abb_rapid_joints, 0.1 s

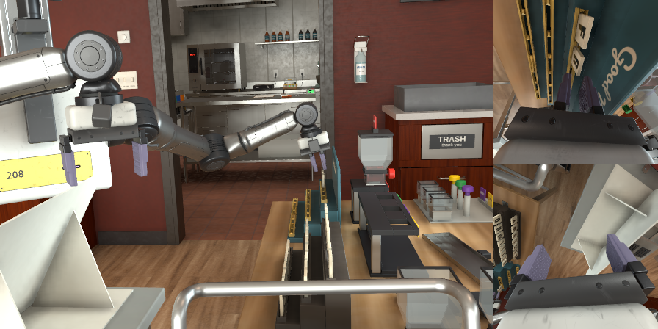R joints 103 6 -84 72 -80 101 -112, 552 46 357, 0 0 -100, 0 -100 0, 94. L joints -54 46 90 85 61 -100 -90, 21 822 178, 13 18 -98, 56 80 22, 18. Torso joints 280. Base. Camera 1329 -110 508, -87 45 -19, 46 88 -5
T_ROB_R: MoveAbsJ [102.8,5.5,-84.0,72.3,-79.8,100.6,-111.7], vmax, fine, tool0;
T_ROB_R: g_MoveTo 94.0;
T_ROB_L: MoveAbsJ [-53.5,45.5,89.9,85.1,60.9,-99.9,-90.1], vmax, fine, tool0;
T_ROB_L: g_MoveTo 17.9;
Set_torso [280.3];
Set_base [0.0,0.0,0.0];

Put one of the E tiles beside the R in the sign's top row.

T_ROB_R: MoveAbsJ [102.8,5.5,-84.0,72.2,-79.8,100.6,-111.7], vmax, fine, tool0;
T_ROB_L: MoveAbsJ [-51.7,45.9,86.5,91.4,61.4,-102.7,-83.0], vmax, fine, tool0;
